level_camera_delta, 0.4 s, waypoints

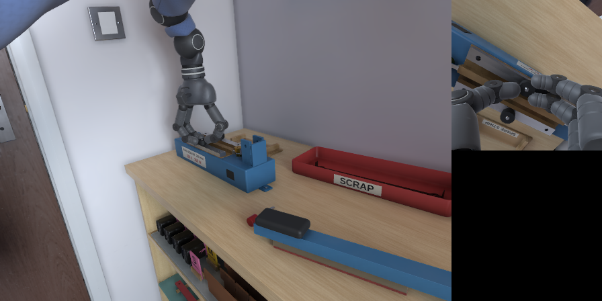R -91 262 788, 0 100 0, -90 0 44, 13, tips 0 -21 158, 15 15 160, -15 13 160. Camera 339, -3 35 94, 100 10 0

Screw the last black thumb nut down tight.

R501499500500550500488t500517491i500486492m500487492
